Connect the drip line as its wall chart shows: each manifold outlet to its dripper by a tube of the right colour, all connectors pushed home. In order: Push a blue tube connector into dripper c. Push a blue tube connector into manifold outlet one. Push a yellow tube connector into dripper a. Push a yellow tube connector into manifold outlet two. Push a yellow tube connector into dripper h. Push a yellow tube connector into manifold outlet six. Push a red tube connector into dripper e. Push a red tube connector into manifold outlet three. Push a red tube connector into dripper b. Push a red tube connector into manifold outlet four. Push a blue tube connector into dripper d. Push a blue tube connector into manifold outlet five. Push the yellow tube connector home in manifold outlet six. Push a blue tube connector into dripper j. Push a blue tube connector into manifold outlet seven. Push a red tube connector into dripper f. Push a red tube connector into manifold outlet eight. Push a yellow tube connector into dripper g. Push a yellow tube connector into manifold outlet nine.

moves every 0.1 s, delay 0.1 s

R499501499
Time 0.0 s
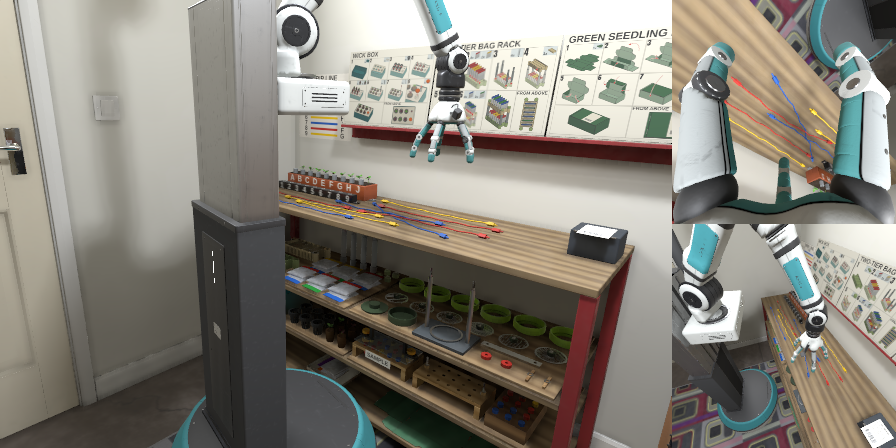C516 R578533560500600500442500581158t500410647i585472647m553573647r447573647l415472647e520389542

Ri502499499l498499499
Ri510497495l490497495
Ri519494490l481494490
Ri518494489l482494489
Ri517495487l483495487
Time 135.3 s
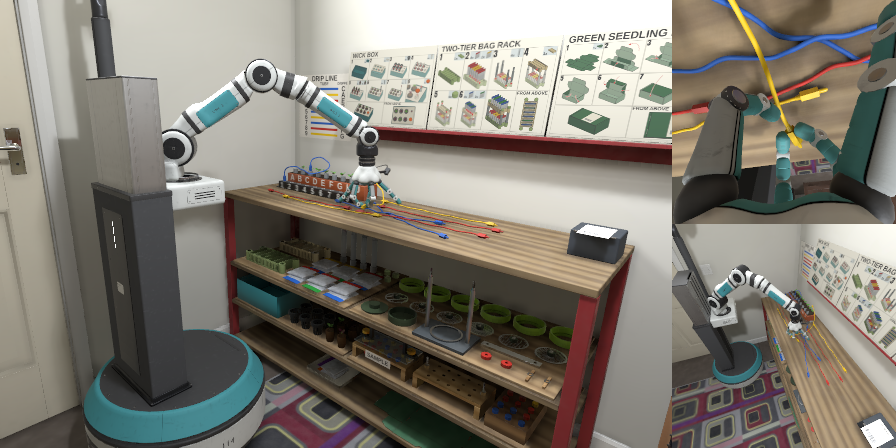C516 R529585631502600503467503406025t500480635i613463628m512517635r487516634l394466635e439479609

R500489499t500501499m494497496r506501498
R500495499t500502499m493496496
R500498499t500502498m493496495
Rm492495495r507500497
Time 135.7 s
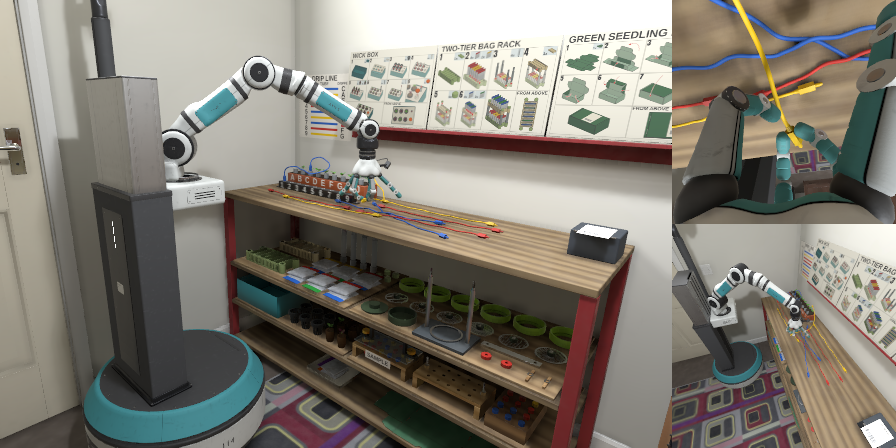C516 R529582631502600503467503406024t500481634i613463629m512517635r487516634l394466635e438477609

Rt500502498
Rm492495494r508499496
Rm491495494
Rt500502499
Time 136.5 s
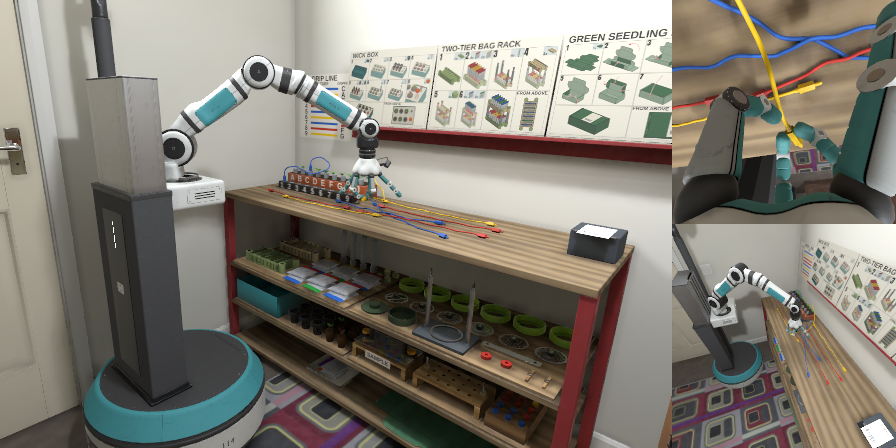C516 R528580631503600503466504406022t500482633i613463629m513515634r488515633l394466635e437476608

R493473496502499498500m489494492r510499496
R490468496502500498500m488494492
R488466496502500497500r511499496
R486466497502499497500m488494491
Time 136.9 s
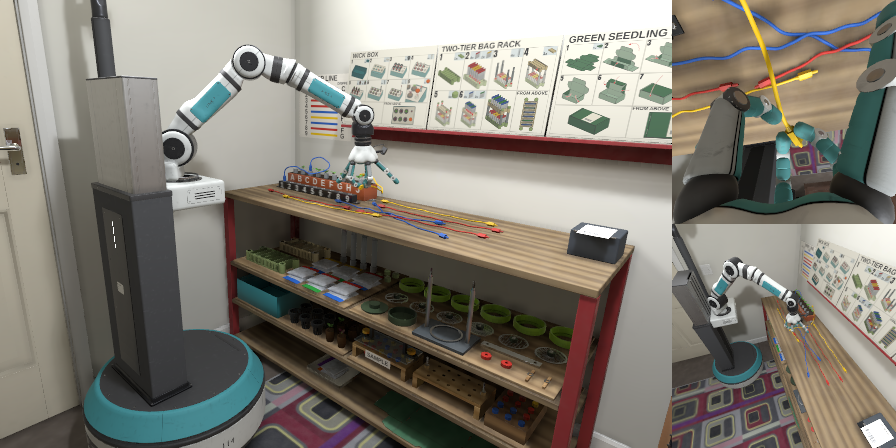C516 R524566630507600506467508406022t500482633i613463629m513515634r488515633l394466635e428467606

R485467497502499498500m487494491r512499495
R484468498502499498500
R483468498502499498500r512499495
R482468499502499497500t500501499m486493490
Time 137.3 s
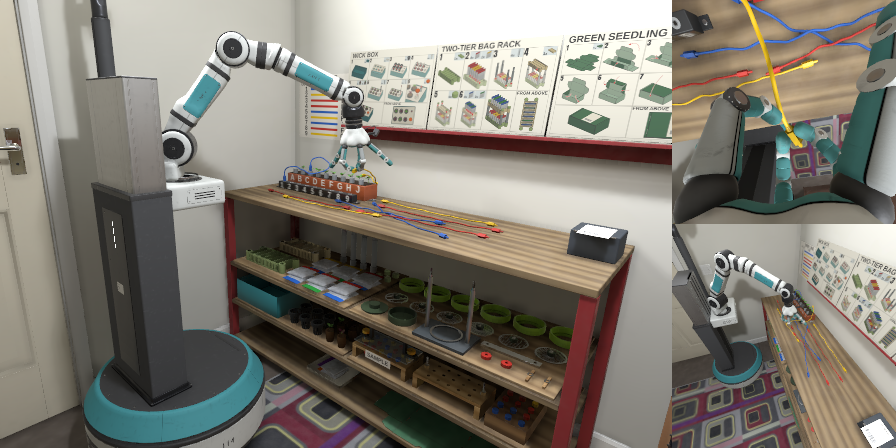C516 R517551630511599509469512406021t500483633i613463629m513515634r488515633l394466635e416459604

R482468499502499497500m485493490
R481468499502499497500r513499494
R481469499502499497500m485493489
R481469499502498497500m484493489
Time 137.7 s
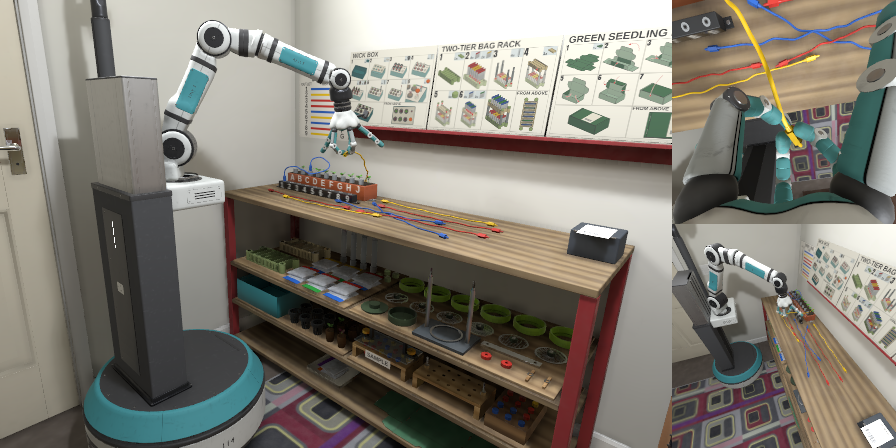C516 R509537630517598512471516406021t500482632i613463629m513515634r488514633l394466635e403452602

R480470499502498497500t500501499r514499494
R480470499503499497500m484493488
R480469499503499497500m483493488
R480469499502498496500r515499493
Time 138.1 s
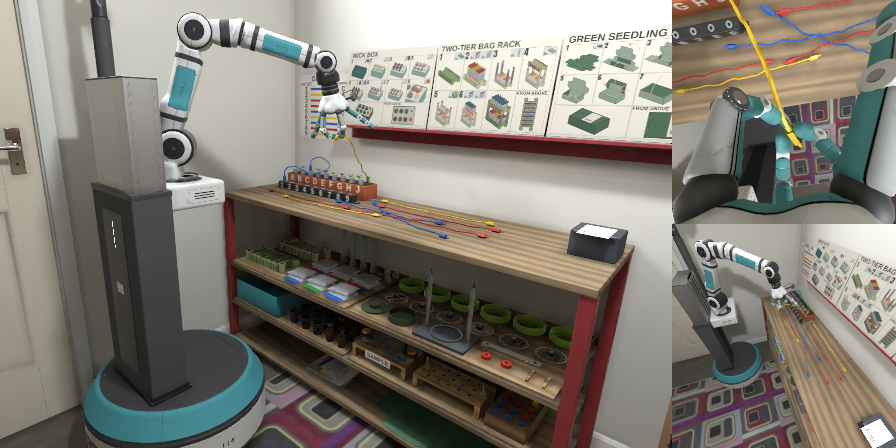C516 R500523631522596515475521406021t500482632i613463629m513515634r488514633l394466635e389449599

R481469499502498496500
R481469498502498496500m482494487
R481468497502498496500t500499501r516498492
R481469498503498496500m485500492
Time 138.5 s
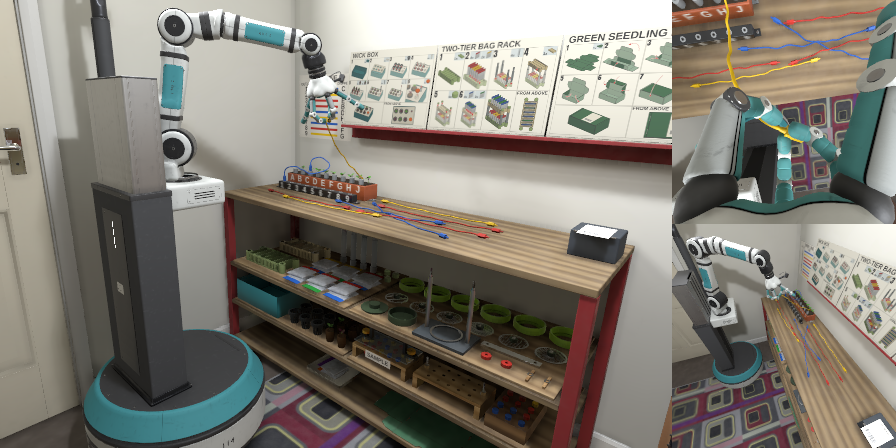C516 R492509631528594519479525405016t500483632i613463629m508506626r489519634l394466635e376447597

R482469498503498496500m487504496r515494491
R483468497502498496500m488507498r515493490
R484467497502498495500m489509500r514491489
R487469496503499495500m490511502r514490489
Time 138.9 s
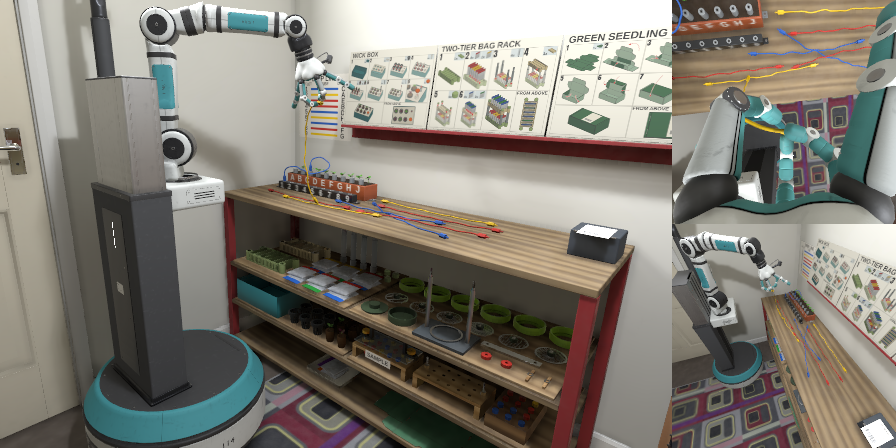C516 R484495631534591523484529406016t500482633i613463629m506505625r490520635l394466635e365447595

R490472495502499496500m490513503r514489488
R493479496501499498500m491514504r514488487
R496487496501500499500m491516504r514487486
R499494497501500499500m490516504r514486486
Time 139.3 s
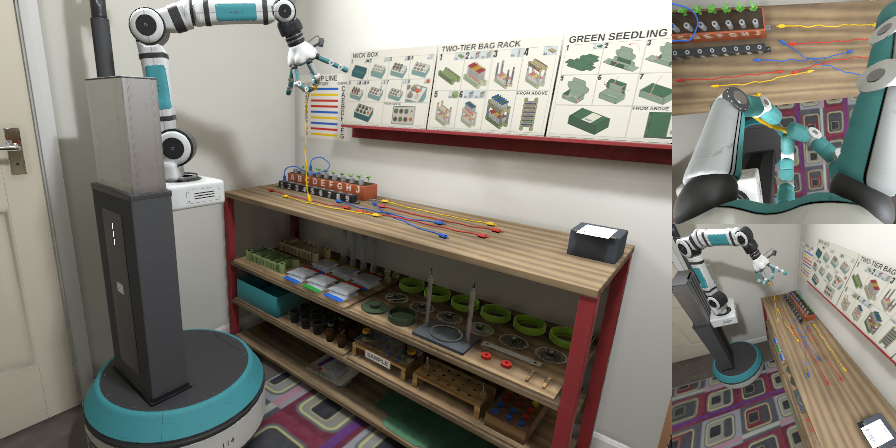C516 R480485631538589525486532406019t500482633i613463629m508508628r491522635l394466635e360448594

Rm490517504r514484485
Rm490517504r513483484
Rm490518503r513481483
Rm489519503r513480482
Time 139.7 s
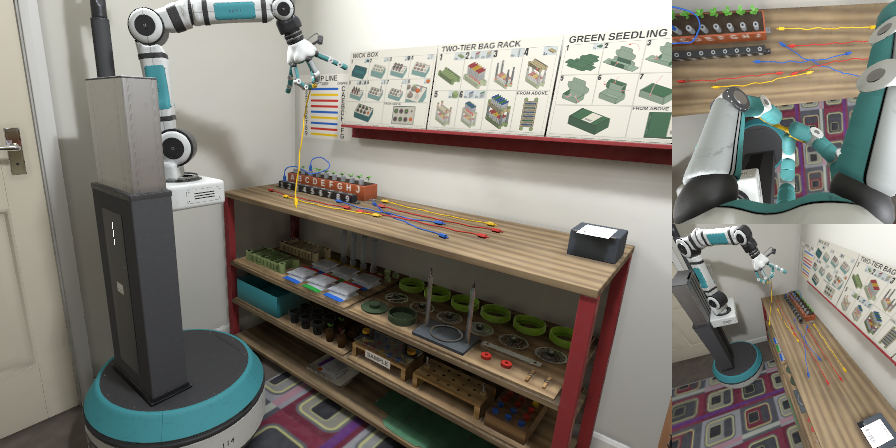C516 R480484630539589525487532406021t500482633i613463629m510510630r491523635l394466635e360448594

Rm489520504r513479482
Rm489520504r513479481
Rm488519503r514479480
Rm500499499r498499501
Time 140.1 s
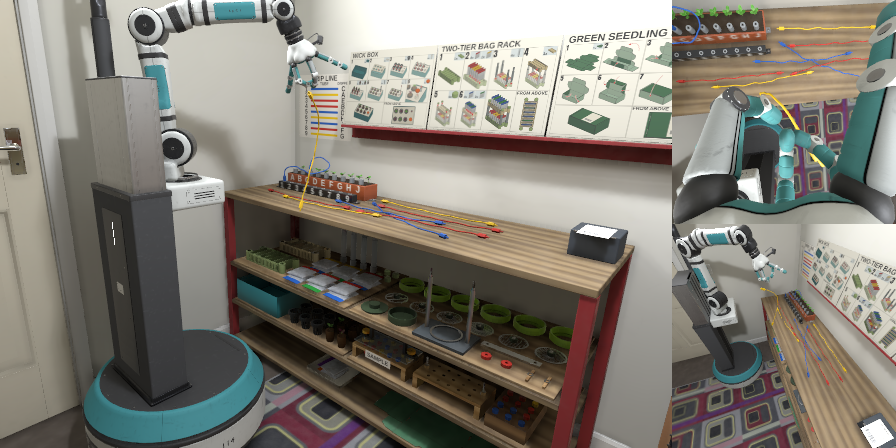C516 R480484630539589525487532406017t500482633i613463629m500529635r502503619l394466635e360448594

Rm507489499r490509512
Rm507488498r489512513
hold
Rm504495499r496504503
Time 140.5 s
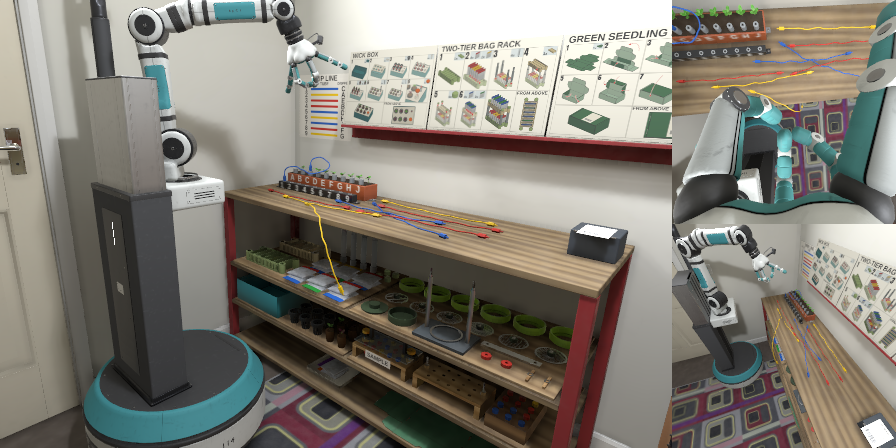C516 R480484630539589525487532406019t500482633i613463629m507517633r492513631l394466635e360448594

hold
hold
hold
hold
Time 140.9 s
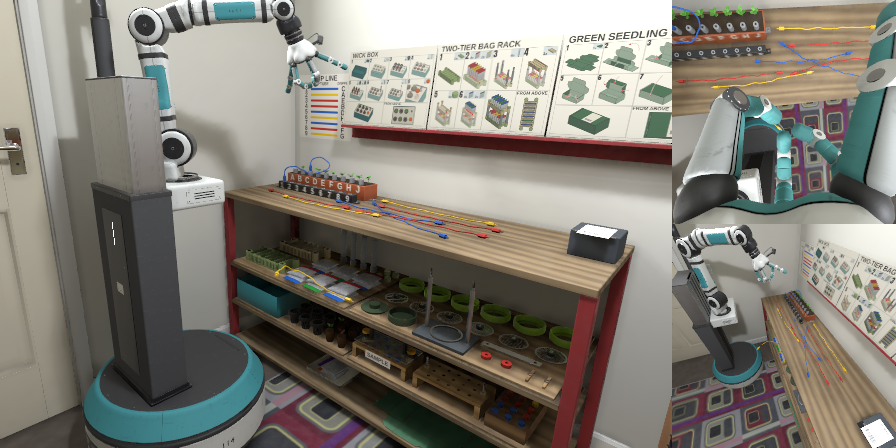C516 R480484630539589525487532406019t500482633i613463629m510515633r490514632l394466635e360448594

hold
hold
hold
hold
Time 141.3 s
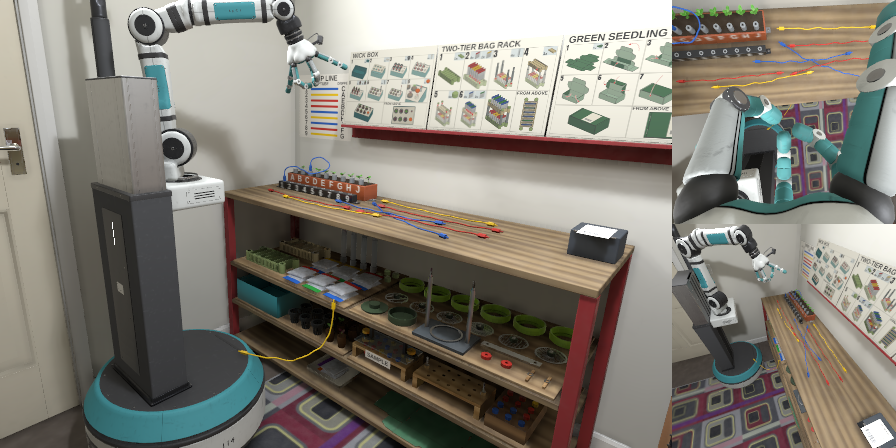C516 R480484630539589525487532406019t500482633i613463629m511515633r490514632l394466635e360448594

hold
hold
hold
hold
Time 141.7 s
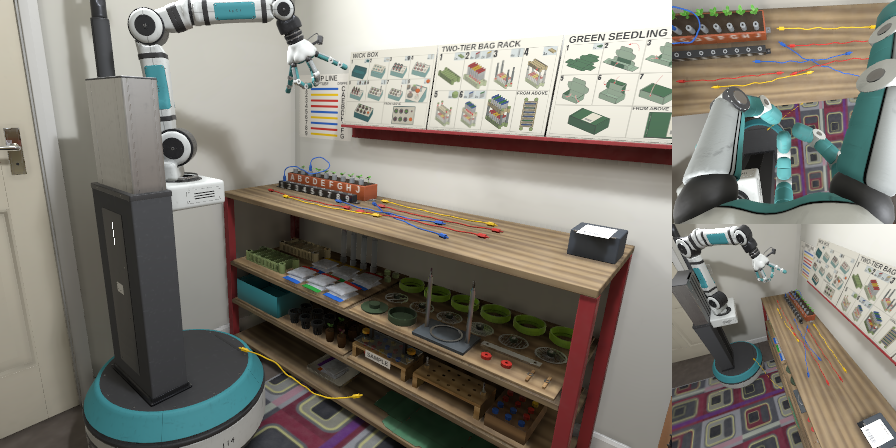C516 R480484630539589525487532406019t500482633i613463629m511515633r490514632l394466635e360448594

hold
hold
hold
hold
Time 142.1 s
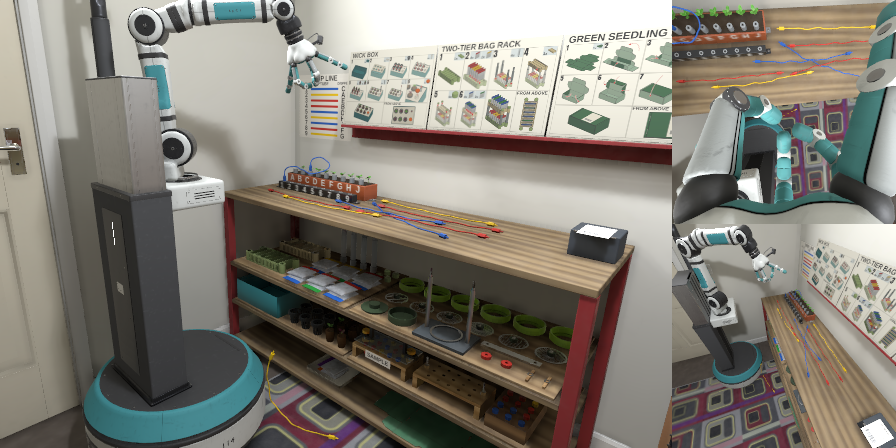C516 R480484630539589525487532406019t500482633i613463629m511515633r490514632l394466635e360448594

hold
hold
hold
hold
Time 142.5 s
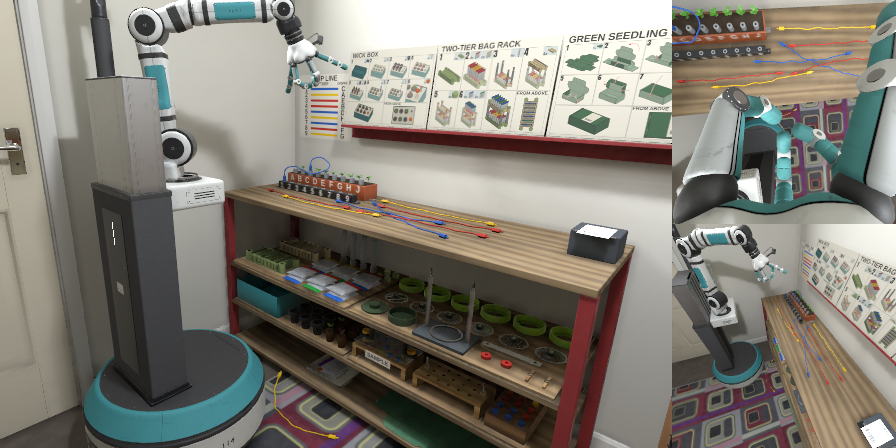C516 R480484630539589525487532406019t500482633i613463629m511515633r490514632l394466635e360448594

hold
hold
hold
hold
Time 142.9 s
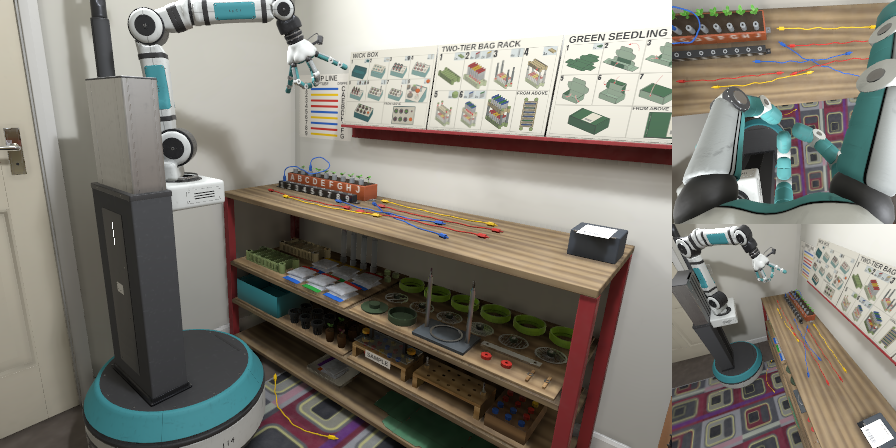C516 R480484630539589525487532406019t500482633i613463629m511515633r490514632l394466635e360448594

R501502495498497499500t500499500r499501501
R502504491496493497500t500496500m503503500r497504501
R503507485493488495500t500492500m505506500r495507500
R504511480489483493500t500490500m506508500r494508500
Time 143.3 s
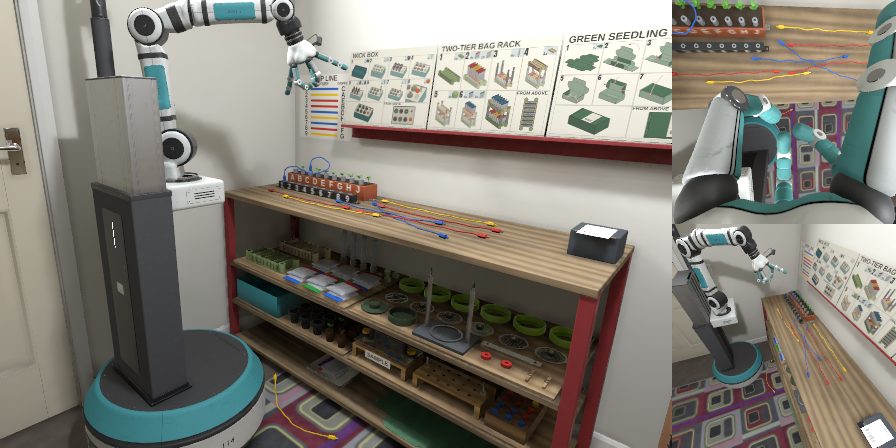C516 R481486627540589524498527404027t500478633i613463629m513517633r487517633l394466635e359448594

R505517476487480493500t500493500
R505522473486479495500
R505526471485479496500
R506529471485478497500
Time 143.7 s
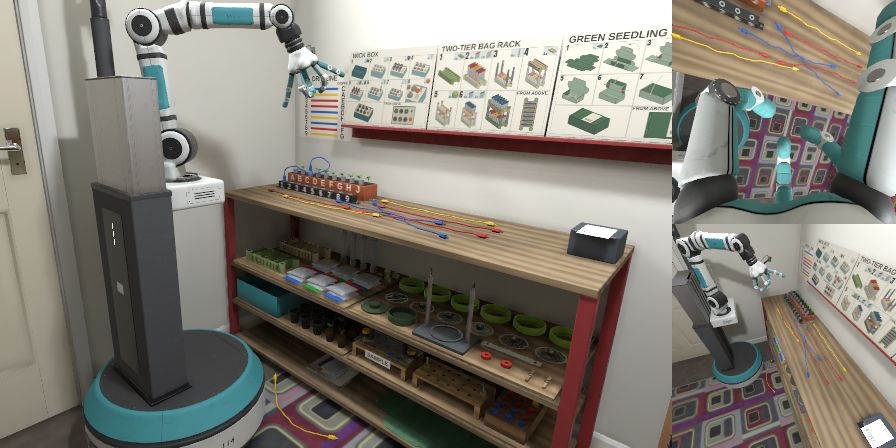C516 R482494616541590518530505405041t500471633i613463629m517523633r483523633l394466635e358448595

R506531471485477498500
R506532470485477499500
R506533470486478500500
R506534470486478501500
